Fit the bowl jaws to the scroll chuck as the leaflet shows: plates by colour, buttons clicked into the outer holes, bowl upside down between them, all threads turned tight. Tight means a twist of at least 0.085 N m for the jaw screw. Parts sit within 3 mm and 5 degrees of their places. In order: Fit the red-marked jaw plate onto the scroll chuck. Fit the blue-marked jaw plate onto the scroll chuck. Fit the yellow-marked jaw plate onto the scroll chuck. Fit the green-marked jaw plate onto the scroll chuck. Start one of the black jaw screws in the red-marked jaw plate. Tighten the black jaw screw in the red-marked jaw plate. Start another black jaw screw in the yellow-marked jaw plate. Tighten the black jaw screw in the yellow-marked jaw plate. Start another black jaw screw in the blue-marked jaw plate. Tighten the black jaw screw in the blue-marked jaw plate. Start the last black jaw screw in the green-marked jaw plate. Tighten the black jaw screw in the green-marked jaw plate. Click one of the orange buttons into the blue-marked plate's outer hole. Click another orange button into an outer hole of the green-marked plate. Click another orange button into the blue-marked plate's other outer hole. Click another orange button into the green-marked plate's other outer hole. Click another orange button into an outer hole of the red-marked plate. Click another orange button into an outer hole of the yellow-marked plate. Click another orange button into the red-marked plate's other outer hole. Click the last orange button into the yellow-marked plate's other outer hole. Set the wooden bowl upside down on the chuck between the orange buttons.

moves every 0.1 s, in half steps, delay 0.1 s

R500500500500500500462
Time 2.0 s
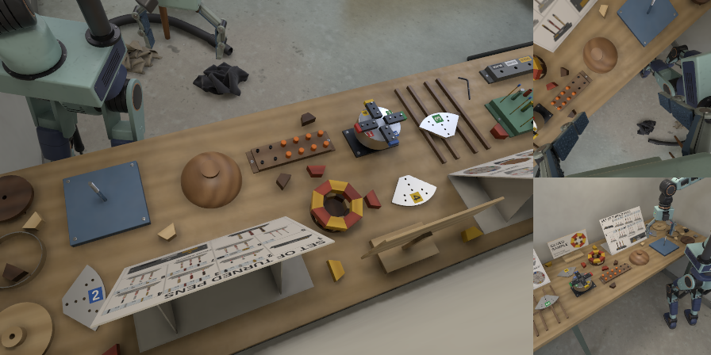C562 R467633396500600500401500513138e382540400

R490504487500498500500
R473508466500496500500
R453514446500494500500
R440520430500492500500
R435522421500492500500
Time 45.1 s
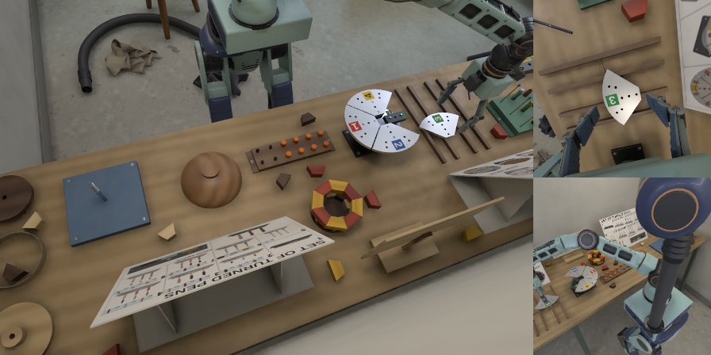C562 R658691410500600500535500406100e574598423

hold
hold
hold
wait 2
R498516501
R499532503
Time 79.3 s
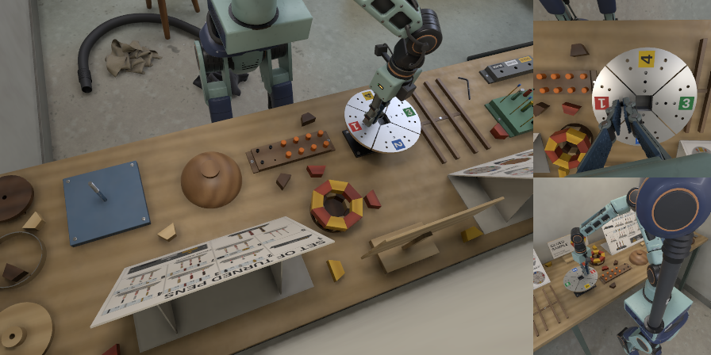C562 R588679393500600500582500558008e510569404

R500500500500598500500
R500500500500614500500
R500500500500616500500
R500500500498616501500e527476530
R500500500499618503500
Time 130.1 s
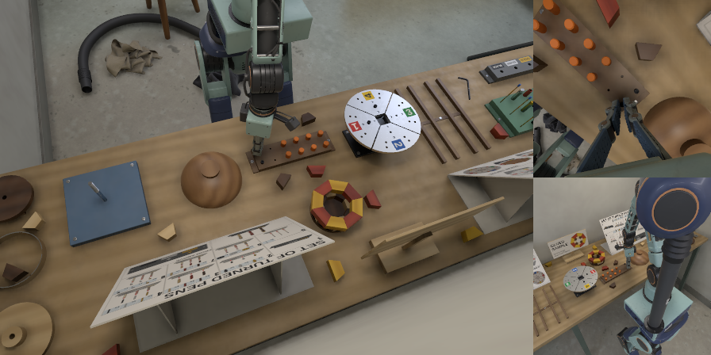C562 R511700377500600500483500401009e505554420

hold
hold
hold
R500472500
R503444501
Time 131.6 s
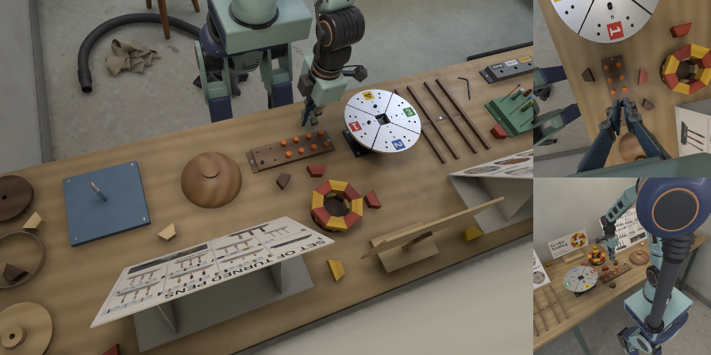C562 R545671381499600500543500410008e511544440

R606500511501444497500
R606500511499444498500
R605502510500446500500
R607502509499446498500
R608500511499444498500
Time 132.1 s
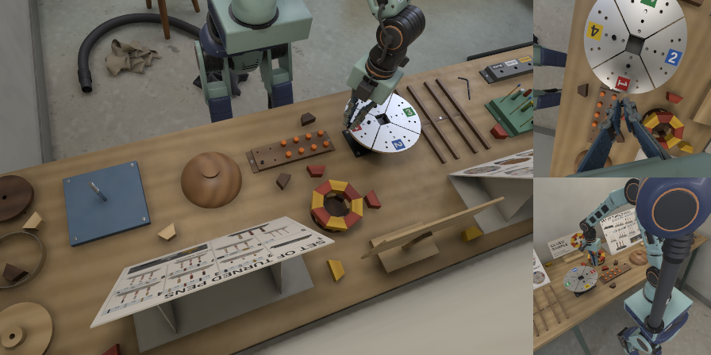C562 R574671384499600500582501443008e520549432

R606500511499444498500
R599500510501448497500
R587502507502454499500
R562506505499468498500
R535512504499482498500
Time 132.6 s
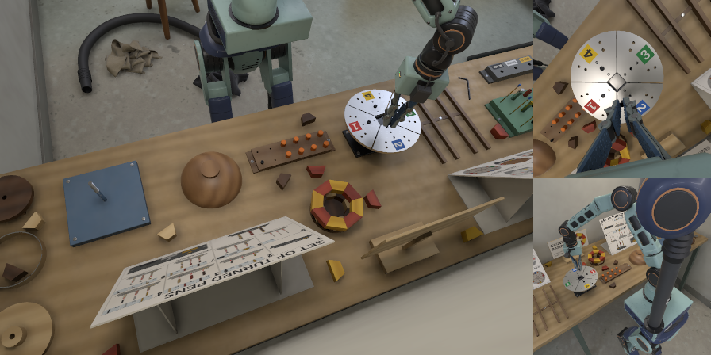C562 R600671386499600501599501488008e532557423

R514508502
hold
hold
hold
hold
hold
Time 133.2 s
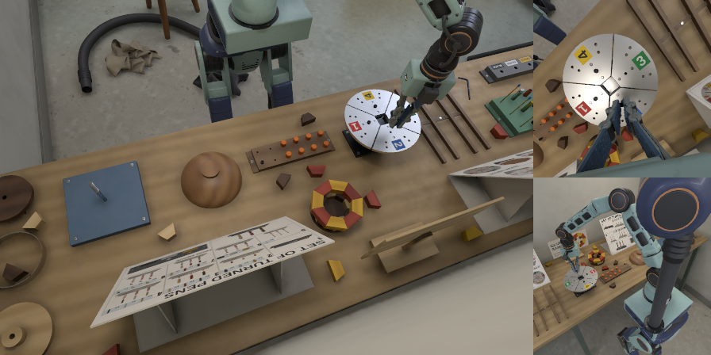C562 R602673387500600500600500492008e534559422

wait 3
R500512496
R501522493
R502524495
R502520499
R500518500
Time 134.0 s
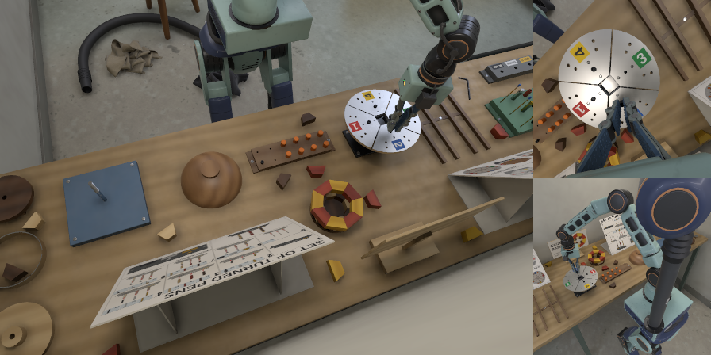C562 R603676386500600500600500492008e536561420

R500516500
R500510500
hold
hold
R500504500500548500500
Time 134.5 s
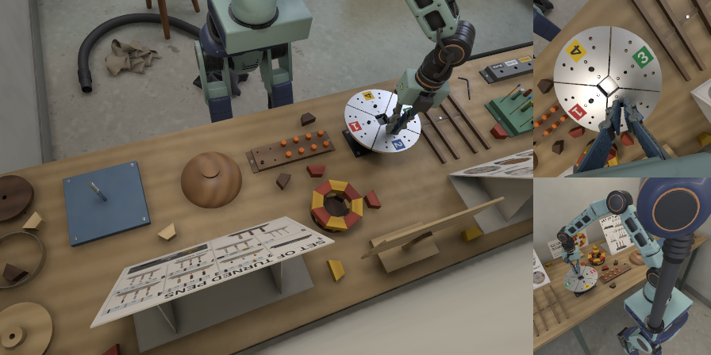C562 R603679386500600500600500492008e536562419

R500504500500596500500
R500504500498616501500
R500504500498620501500
R500504500500620500500
R500504500500620500500
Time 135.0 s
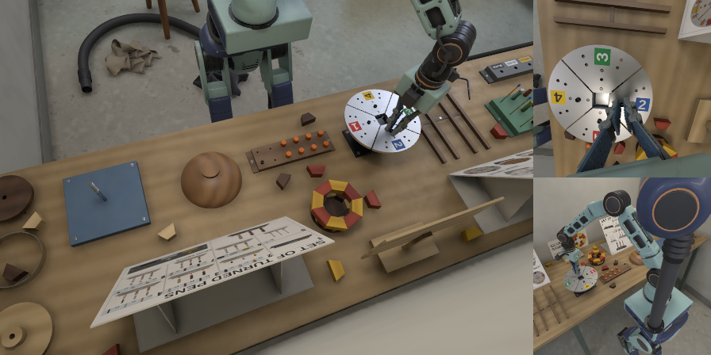C562 R603679386500600500556500417008e540560424

R501504502500618500500
R501504502500620500500
R501502502500622500500
R501502502498618501500
R501502502499620503500
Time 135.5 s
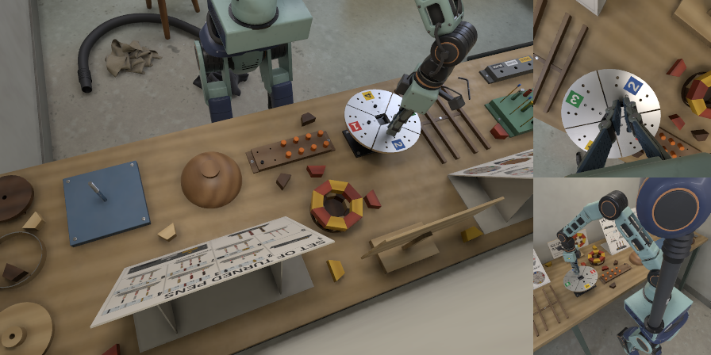C562 R603679386500600500452500412008e546559431

R500502500500620500500
R500502500500618500500
R501502502500618500500e527504532
R501500502498620501500
R501500502498618501500
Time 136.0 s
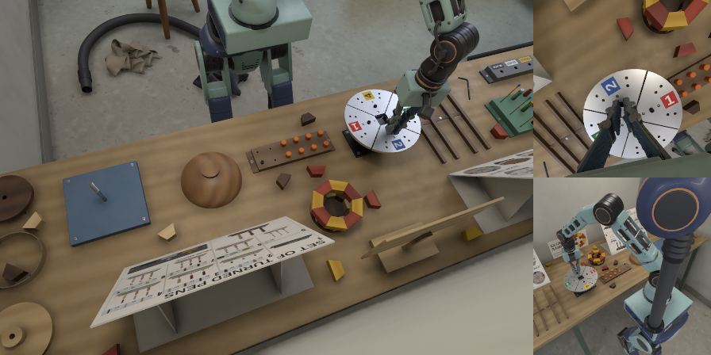C562 R603679386500600500400500504008e553560438

R501500502500618500500
R501500502500618500500
R501500502498616501500
R501500502498618501500
R501500502498616501500
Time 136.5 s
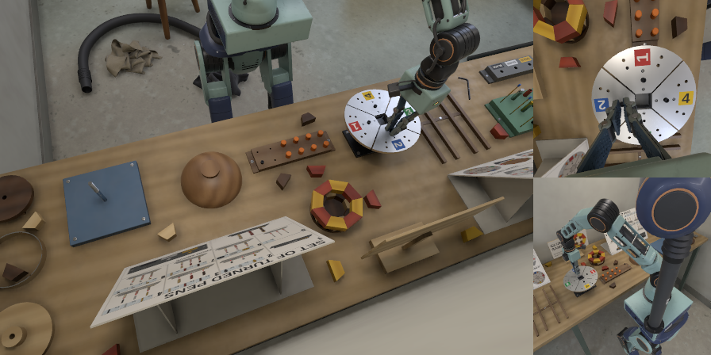C562 R603679386500600500459500591008e559562445

R501500502500610500500
R501500502500570500500
R501500502500524500510
R501500502500502500509
hold
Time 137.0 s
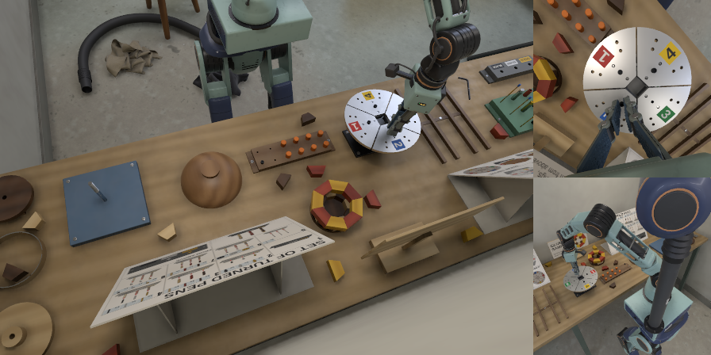C562 R603679386500600500521500598014e564564450

hold
hold
hold
hold
R499500498500452500500
R500500500500404500500
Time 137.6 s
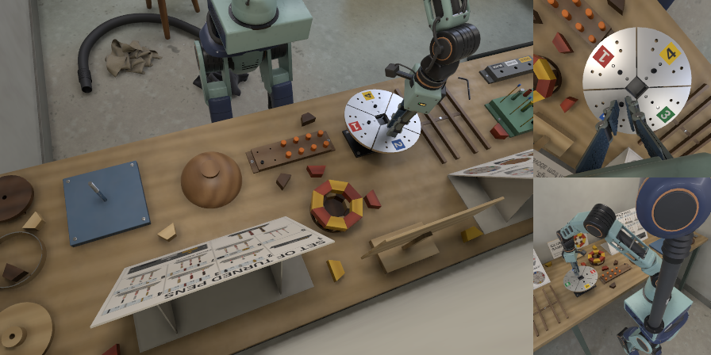C562 R603679386500600500517500599017e564564450

R499500498500386500500
R500500500500382500500
R500500500502384499500
R500498500503384501500
R500498500500384500500
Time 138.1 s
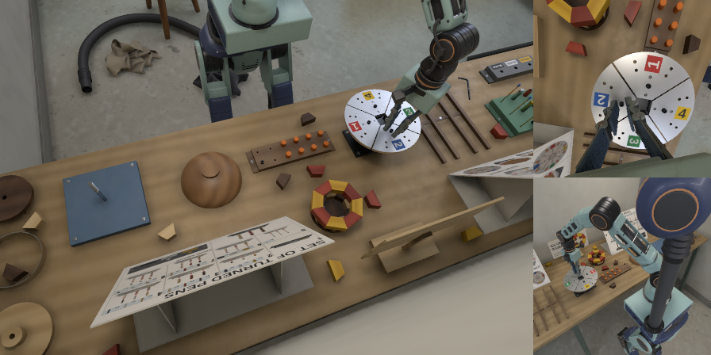C562 R603679386500600500422500562017e557561443

R500500500500382500500
R500500500502384499500
R500500500502386499500
R500500500502384499500
R500500500500386500500
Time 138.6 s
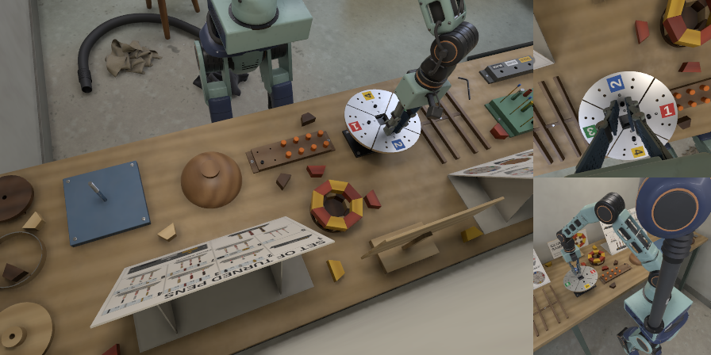C562 R603679386500600500409500459017e551559436

R499500498500384500500e485500481
R500500500501382502500
R500500500501386502500
R500500500502384499500
R498500501502382499500
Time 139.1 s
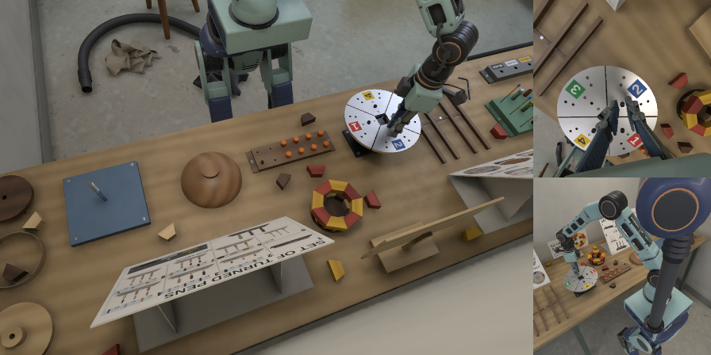C562 R603679386500600500494500400017e546560430

R500500500500384500500
R500500500500384500500
R500500500502384499500
R500500500502382499500
R500500500500384500500
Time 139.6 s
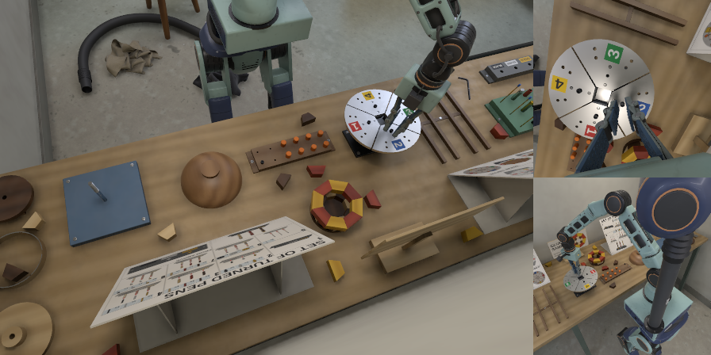C562 R603679386500600500586500449017e539561423

R500500500500384500500
R500500500500392500500
R502500499500434500500
R500500500500474500483
hold
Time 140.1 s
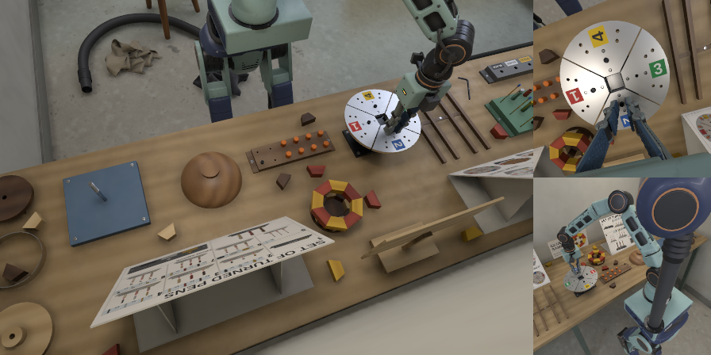C562 R603679386500600499595500531017e534563417

hold
hold
hold
hold
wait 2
R500500500500548500500
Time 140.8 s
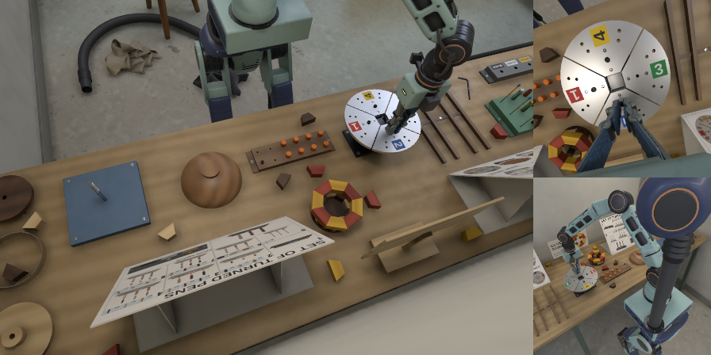C562 R603679386500600499595500531008e534563417

R500500500500598500500
R500500500500616500500
R500500500500618500500
R500500500500616500500
R500500500499614503500
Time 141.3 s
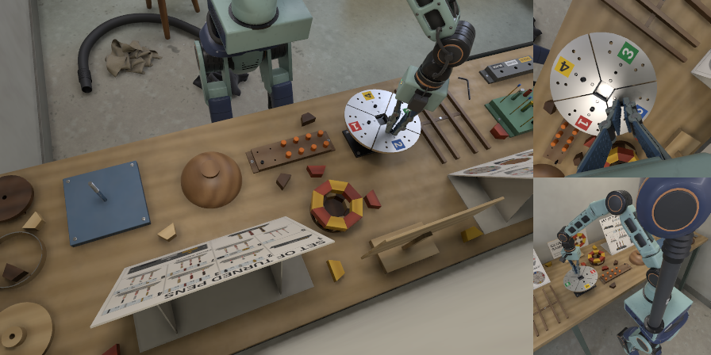C562 R603679386500600500589500454008e538561422

R500500500499616503500
R500500500498618501500
R500500500498616501500
R500500500500614500500
R500500500500616500500
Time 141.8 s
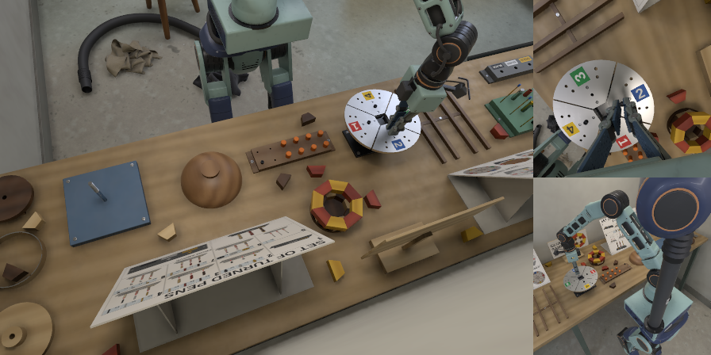C562 R603679386500600500500500400008e544560429

R500502500498618501500
R500502500498616501500e527500532
R500502500498618501500
R500502500498616501500
R500502500498616501500
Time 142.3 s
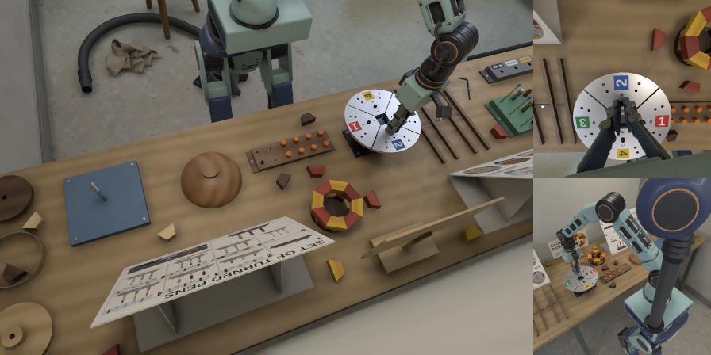C562 R603679386500600500412500453008e550560436

R500502500498616501500
R500502500498616501500
R499502498498616501500
R499502498498618501500
R499502498498616501500
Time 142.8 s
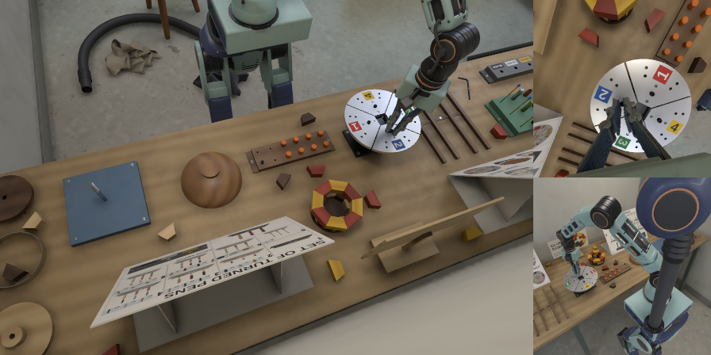C562 R603679386500600500418500557008e557561442

R499502498498614501500
R497502499498614501500
R498502501498608501500
R500502500498568501500
R500502500498524501510
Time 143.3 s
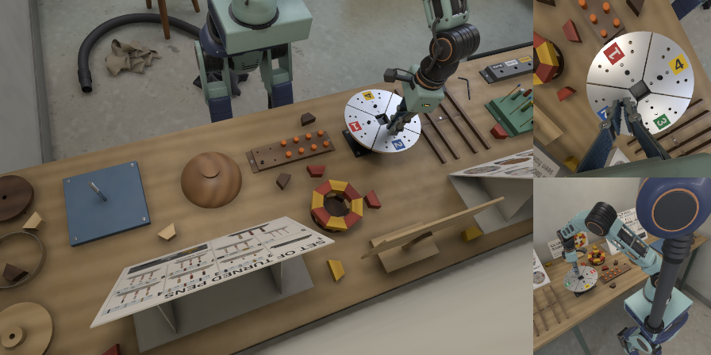C562 R603679386500600500511500599008e563563449

R499502498500504500509
hold
R500500500
hold
hold
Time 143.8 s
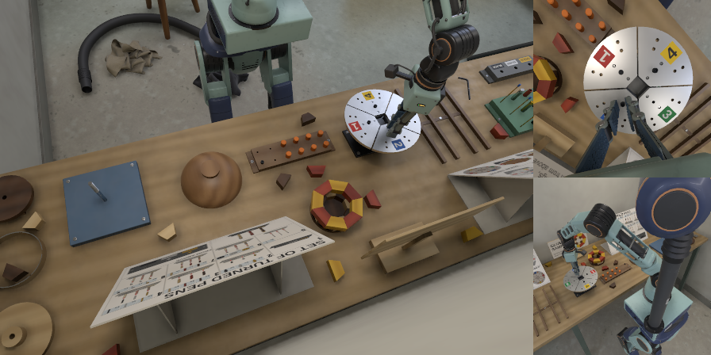C562 R603679385500600500522500598017e563564449

hold
R500502500501450502500
R500502500501402502500
R500500500500386500500
R500498500502384499500
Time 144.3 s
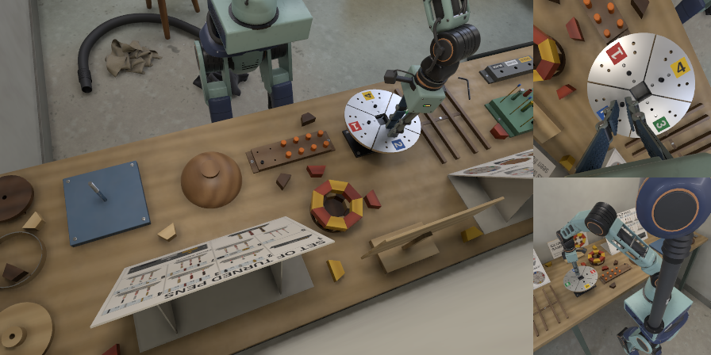C562 R602679385499600500486500599017e561563447

R500498500502382499500
R500500500502382499500
R501500502502384499500e480494480
R500500500500384500500
R500500500500384500500
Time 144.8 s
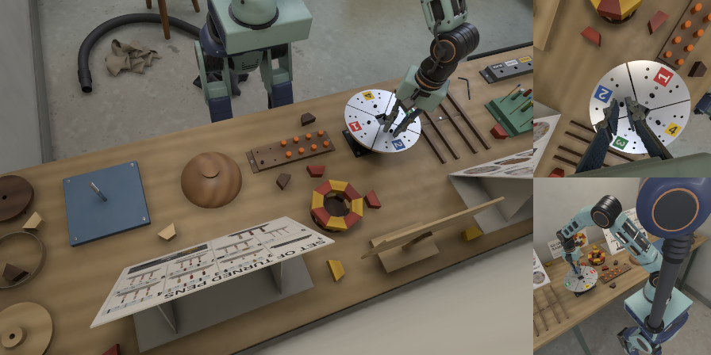C562 R602679386500600500406500534017e555560441

R500500500502384499500
R500500500502384499500
R500500500502384499500
R500500500500384500500
R500500500500384500500
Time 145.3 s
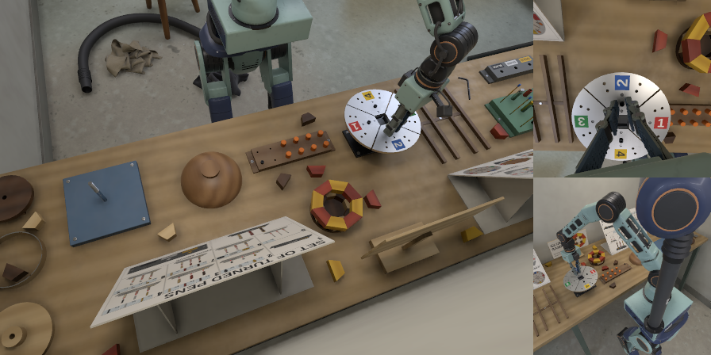C562 R602679386500600500427500432017e549559434

R500500500501386502500
R500500500503386501500
R500500500502384499500
R500500500502382499500
R500500500500384500500
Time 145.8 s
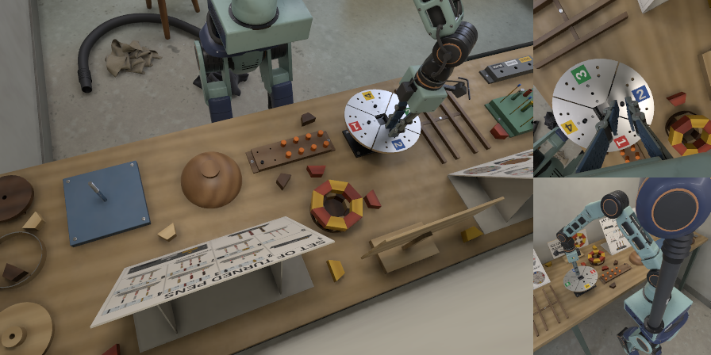C562 R603679386500600500526500404017e543560427

R502500499500386500500
R500502500502382499500
R500500500502382499500
R500500500500384500500
R501500502500390500500
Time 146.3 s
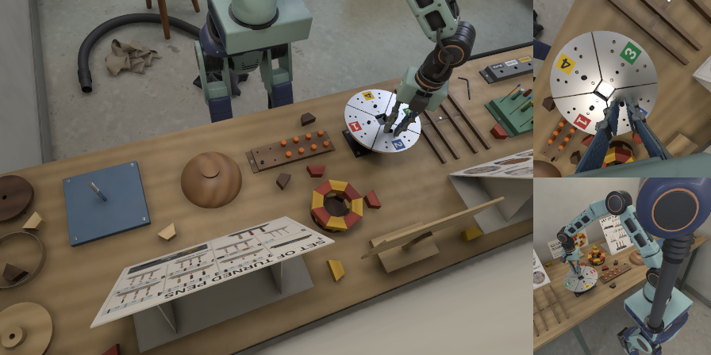C562 R603679386500600500598500479017e537562420

R500500500500434500500
R500500500500476500483
hold
hold
hold
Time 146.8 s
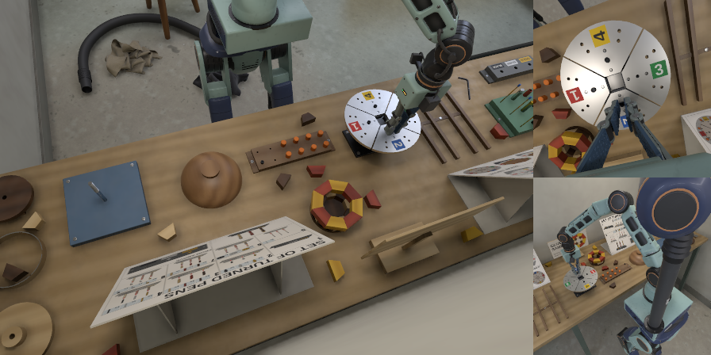C562 R603679386499600499595501531008e534564416

hold
hold
hold
hold
R500500500500548500500e514492516
R500500500500596500500
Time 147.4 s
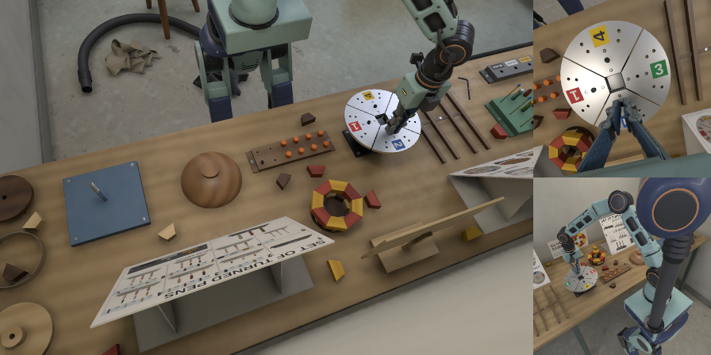C562 R603679386500600500596501527008e534564416

R500500500500616500500
R500500500500618500500
R500500500498618501500
R500500500498616501500
R500500500498616501500
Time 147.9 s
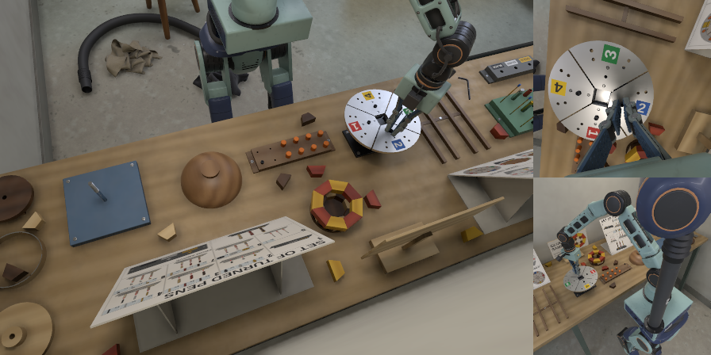C562 R603679386500600500577500436008e540561423

R500500500500618500500
R500500500500616500500
R498500501498614501500
R499500503499616503500
R499500503501616502500
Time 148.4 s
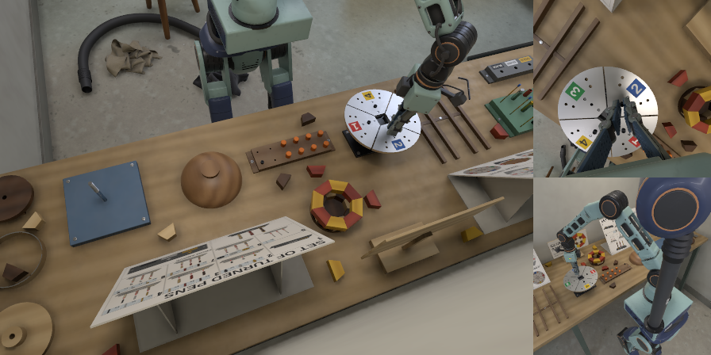C562 R603679386500600499469500405008e545559430

R499500503500618500500
R499500503500616500500
R499500503498616501500
R499500503498618501500
R499500503500616500500
